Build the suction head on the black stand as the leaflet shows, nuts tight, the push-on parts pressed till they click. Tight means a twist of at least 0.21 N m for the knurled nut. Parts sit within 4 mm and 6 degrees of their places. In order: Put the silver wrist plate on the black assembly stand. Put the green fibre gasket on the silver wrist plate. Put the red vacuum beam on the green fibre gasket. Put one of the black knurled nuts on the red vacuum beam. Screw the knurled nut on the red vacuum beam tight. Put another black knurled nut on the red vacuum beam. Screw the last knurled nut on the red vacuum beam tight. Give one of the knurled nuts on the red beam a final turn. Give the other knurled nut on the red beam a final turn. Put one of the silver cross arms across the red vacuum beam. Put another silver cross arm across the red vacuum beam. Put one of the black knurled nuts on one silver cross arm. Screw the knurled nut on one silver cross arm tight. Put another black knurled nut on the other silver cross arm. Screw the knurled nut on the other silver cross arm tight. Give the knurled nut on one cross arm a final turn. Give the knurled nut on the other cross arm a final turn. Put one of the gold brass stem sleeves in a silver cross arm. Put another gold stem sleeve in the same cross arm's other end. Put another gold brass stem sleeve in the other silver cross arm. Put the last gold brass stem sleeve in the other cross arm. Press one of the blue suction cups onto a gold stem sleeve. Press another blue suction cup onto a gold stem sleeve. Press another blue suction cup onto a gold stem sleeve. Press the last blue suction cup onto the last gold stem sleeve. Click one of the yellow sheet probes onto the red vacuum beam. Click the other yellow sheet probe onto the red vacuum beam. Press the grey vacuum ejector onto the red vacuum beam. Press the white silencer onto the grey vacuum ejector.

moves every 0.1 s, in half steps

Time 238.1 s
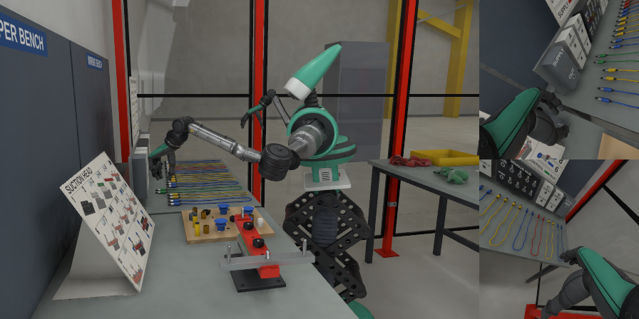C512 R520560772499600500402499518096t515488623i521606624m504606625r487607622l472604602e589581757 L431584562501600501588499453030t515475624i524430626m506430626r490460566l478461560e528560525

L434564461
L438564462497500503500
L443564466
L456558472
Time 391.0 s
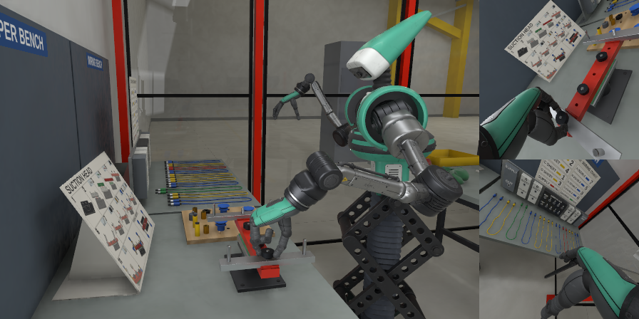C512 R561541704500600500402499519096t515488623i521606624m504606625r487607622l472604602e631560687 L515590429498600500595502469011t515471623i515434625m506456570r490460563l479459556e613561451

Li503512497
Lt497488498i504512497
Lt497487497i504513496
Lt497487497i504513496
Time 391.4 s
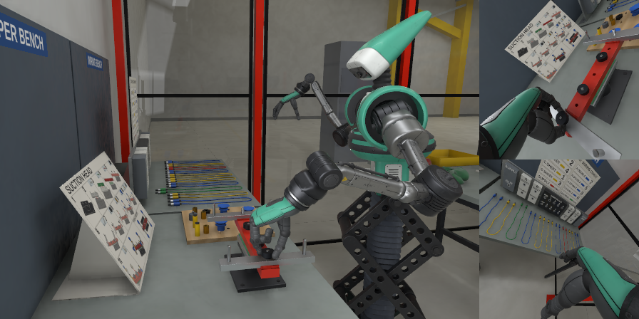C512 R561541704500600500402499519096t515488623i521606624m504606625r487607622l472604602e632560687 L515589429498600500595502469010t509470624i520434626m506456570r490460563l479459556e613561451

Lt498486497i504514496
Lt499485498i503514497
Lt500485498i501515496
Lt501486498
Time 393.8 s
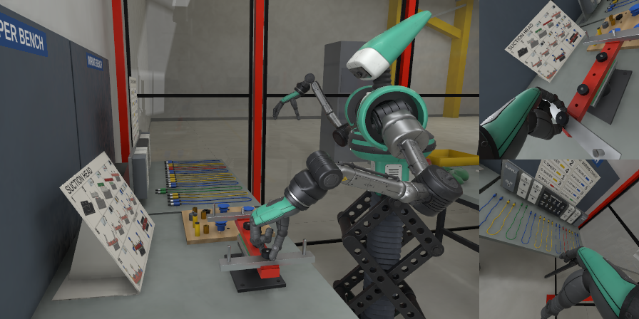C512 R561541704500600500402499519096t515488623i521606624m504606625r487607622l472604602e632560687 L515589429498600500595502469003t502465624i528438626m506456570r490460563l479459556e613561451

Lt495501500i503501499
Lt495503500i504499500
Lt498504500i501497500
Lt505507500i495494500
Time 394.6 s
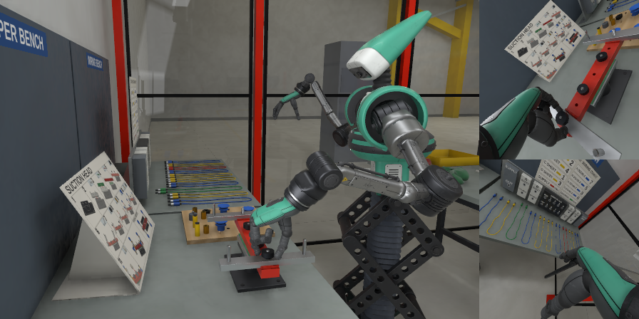C512 R561541704500600500402499519096t515488623i521606624m504606625r487607622l472604602e631560687 L515589429498600500595502469017t513474624i515430625m506456570r490460563l479459556e613561451

Lt503489498i500512498
Lt502487498i502514498
Lt498489498
Li503512497
Lt497488497i504513496
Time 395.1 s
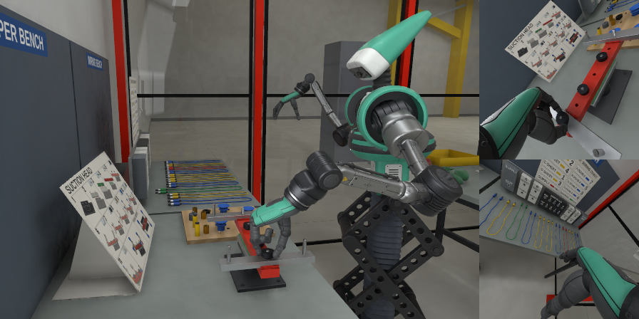C512 R561541704500600500402499519096t515488623i521606624m504606625r487607622l472604602e632560687 L515589429498600500595502469011t513471624i516434626m506456570r490460563l479459556e613561451

Lt496488497i504513496
Lt496487497i504514496
Lt497486498i504514497
Lt498485498i503515497
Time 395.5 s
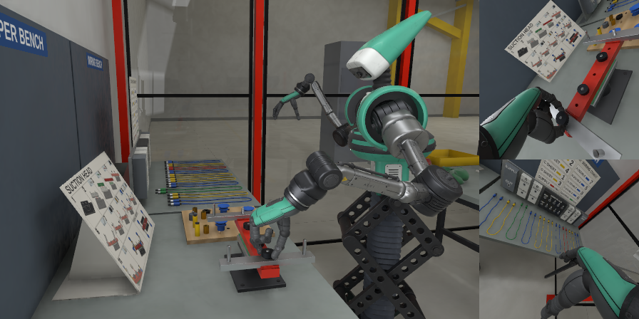C512 R561541704500600500402499519096t515488623i521606624m504606625r487607622l472604602e632560687 L515589429498600500595502469009t507469624i523435626m506456570r490460563l479459556e613561451

Lt499485498i501515496
Li499515496
Lt501491499i499510497
Lt496497499i501503499
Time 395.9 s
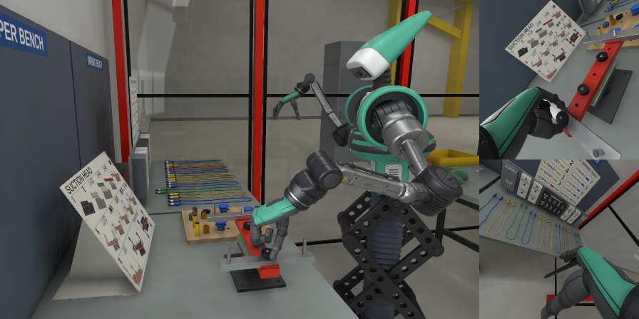C512 R561541704500600500402499519096t515488623i521606624m504606625r487607622l472604602e631560687 L515589429498600500595502470004t504466625i529439626m506456570r490460563l479459556e613561451

Lt492501499i503499499
Lt494503499i502497500
Lt502507500i497494500
Lt511509500i490492500
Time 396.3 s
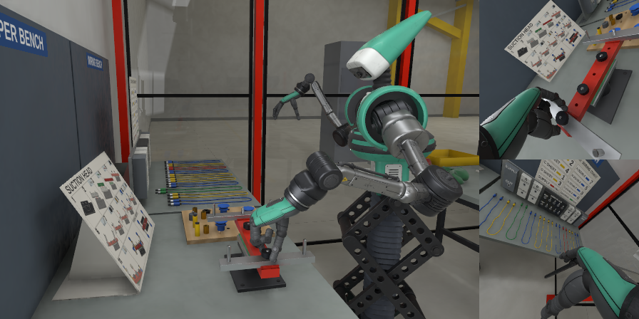C512 R561541704500600500402499519096t515488623i521606624m504606625r487607622l472604602e631560687 L515590429498600500595502469008t498469624i530435626m506456570r490460563l479459556e613561451

Lt515508500i485493500
Lt499499500i501501500
Lt500500501i499501500m500500502r500500501
Lt506502500i495500500m500501504r500500502l500501503
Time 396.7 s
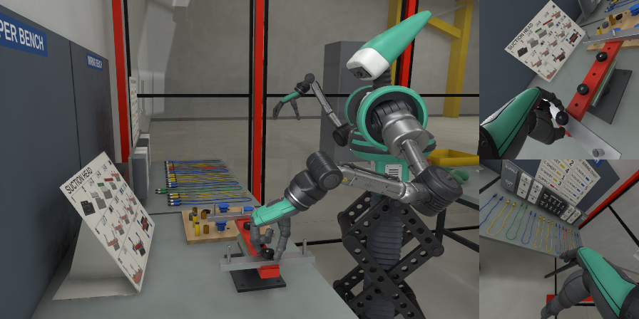C512 R561541704500600500402499519096t515488623i521606624m504606625r487607622l472604602e631560687 L515590429498600500595502469016t506474625i523431626m506456570r490460563l479459556e613561451

Lm500501504
Li496499500r500500502
L500492500t502503500i498498500l500501501
L500470500t501504500i499496500
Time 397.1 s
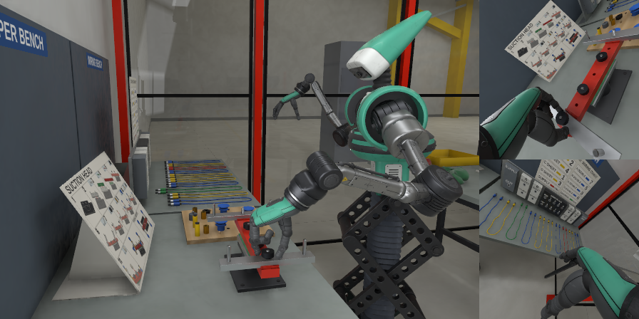C512 R561541704500600500402499519096t515488623i521606624m504606625r487607622l472604602e632560687 L515589429498600500595502469019t515477625i516429626m506457574r490460566l479461559e613561451

L505448507
L515436525
L522442552t500501500
L518464582498504499500
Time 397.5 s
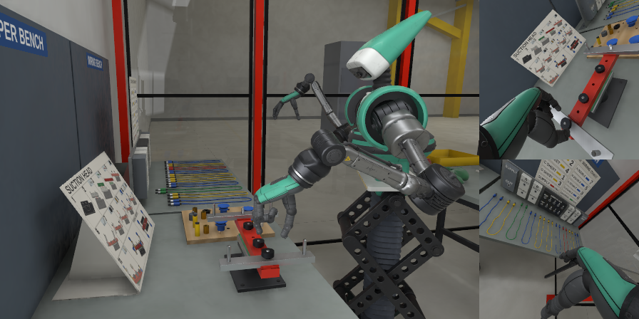C512 R561541704500600500402499519096t515488623i521606624m504606625r487607622l472604602e631560687 L518577435498600500595502469024t515480625i515426626m506457574r490460566l479461560e614560450

L507484602500508497500
L495494610501508498500e507506504
L487500611501508498500e500498500
L480502610501508498500e490494497
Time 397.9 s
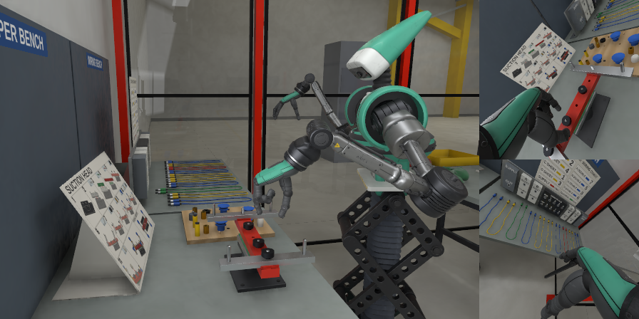C512 R561541704500600500402500519096t515488623i521606624m504606625r487607622l472604602e632560687 L518575457499600499593501464024t515480625i515426626m506457574r490460566l479461560e616562451

L477502610503510500500e479490493
L472504609502510501500
L471506608500508500500
L468508608500508500500
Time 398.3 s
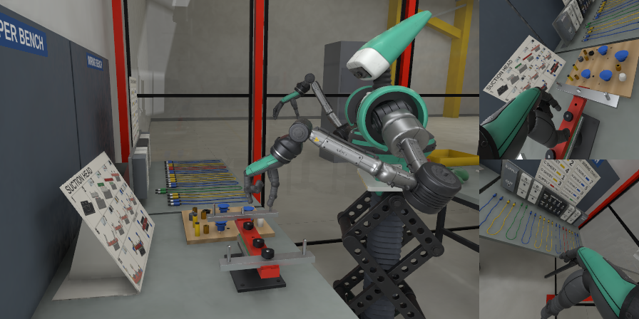C512 R561541704500600500402499519096t515488623i521606624m504606625r487607622l472604602e632560687 L513576480499600499591500458024t515480625i515426626m506457574r490460566l479461560e610558449

L464510607502508501500
L464510607502508501500
L466510599502508501500
L472510575502506501500
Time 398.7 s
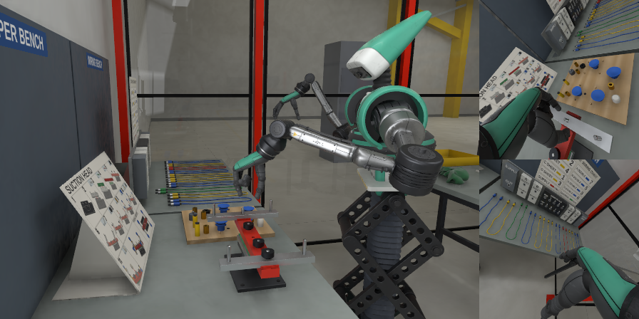C512 R561541704500600501402499519096t515488623i521606624m504606625r487607622l472604602e632560687 L506579502500600499588500453024t515480625i515426626m506457574r490460566l479461560e597545446

L477508553e459458500
L479508545502502501500e463524516
L474508554503504500500e452572536
L465516575503506500500e439588556
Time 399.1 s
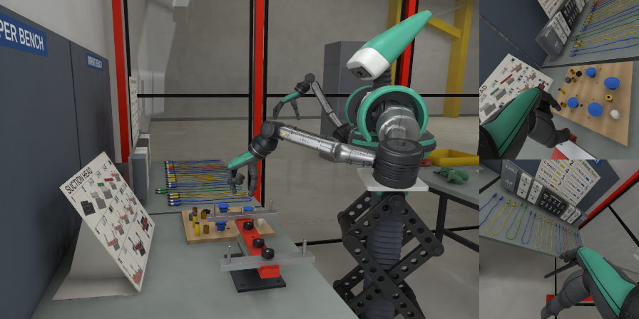C512 R561541704499600500402499519096t515488623i521606624m504606625r487607622l472604602e632560687 L502581514500600500587500450024t515480625i515426626m506457574r490460566l479461560e588546449

L458520592502508501500e427582570
L454524600499508502500
L452526600499508502500
L450528596500508500500
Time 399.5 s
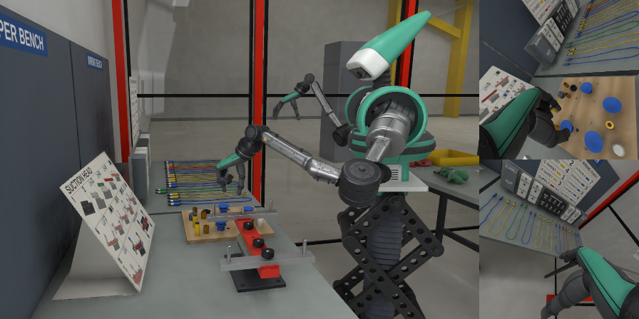C512 R561541704500600500402499519096t515488623i521606624m504606625r487607622l472604602e631560687 L493586534500600500584500445024t515480625i515426626m506457574r490460566l479461560e572561465

L449536590500508500500
L444544584502508501500
L441550575500506503500
L438562560500506503500
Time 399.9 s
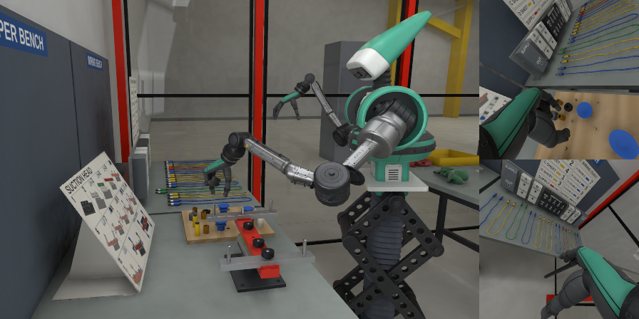C512 R561541704500600501402499519096t515488623i521606624m504606625r487607622l472604602e631560687 L481594553501600500580499440024t515480625i515426626m506457574r490460566l479461560e561566483

L442566543
L452560518502502501500
L469544500
L485526493
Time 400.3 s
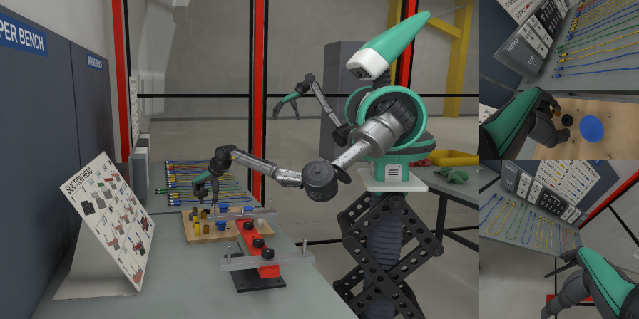C512 R561541704500600500402499519096t515488623i521606624m504606625r487607622l472604602e631560687 L472606559501600500578499438024t515480625i515426626m506457574r490460566l479461560e557567494

hold
hold
hold
hold
hold
